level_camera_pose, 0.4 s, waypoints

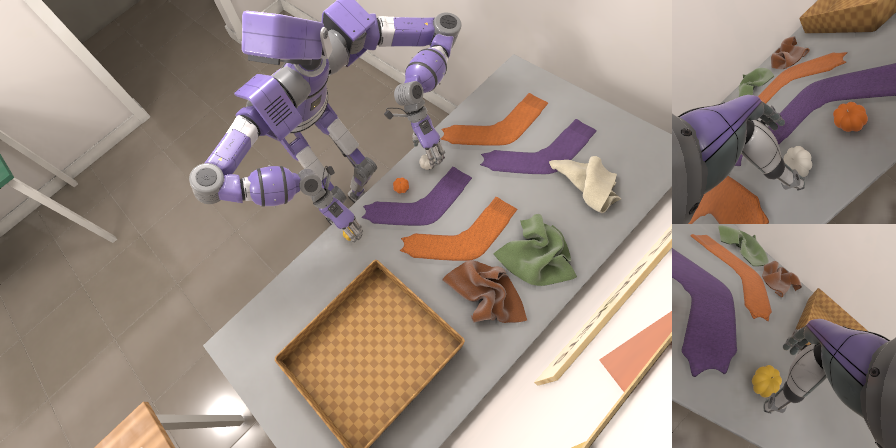R -200 1226 573, 0 100 0, 72 0 -69, 86, tips 15 -4 124, 21 97 125, 4 97 126, -12 97 122. L 72 1220 819, 0 100 0, -51 0 86, 88, tips 15 5 124, 21 -98 125, 4 -99 125, -12 -99 122. Base. Camera 1311, -17 89 42, 98 19 0
R450807393500600500572500431086t500500500i500500500m500500500r500500500 L518805455500600500449500586088t500500500i500500500m500500500r500500500 B500500500

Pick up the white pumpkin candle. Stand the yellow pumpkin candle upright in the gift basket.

R450808393499600500572500431076t500509501i500495501m500497500r500498500 L518807455500600500449500586081t500496500i500504501m500502500r500503500
